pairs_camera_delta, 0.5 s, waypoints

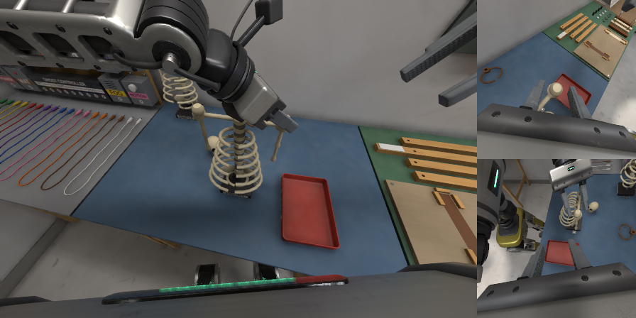R 230 -93 188, -64 54 55, -15 -79 60, 46. L 84 -80 302, 71 22 67, 31 75 -58, 46. Base. Head -4 53. Camera 471, 0 -60 -80

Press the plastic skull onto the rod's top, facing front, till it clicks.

R: position x=+0 y=+0 z=+0 | L: position x=-38 y=-22 z=-33 rotation rx=+0.1 ry=-0.6 rz=+1.6 grip=+8 | base forward=+0 left=+0 turn_left=+0.0 | head pan=+0.0 tilt=-0.1
